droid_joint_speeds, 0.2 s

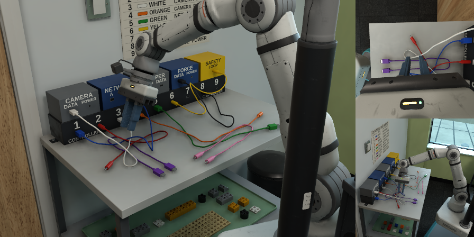R joints -31 18 100 29 63 -99, 452 344 104, -19 38 -90, 89 45 0, 22. Torso joints 287. Camera -541 491 574, 87 -26 -42, -29 -96 -2

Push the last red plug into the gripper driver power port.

[-0.22, 0.21, -0.16, -0.07, 0.19, -0.47, 0.80, 0.000]
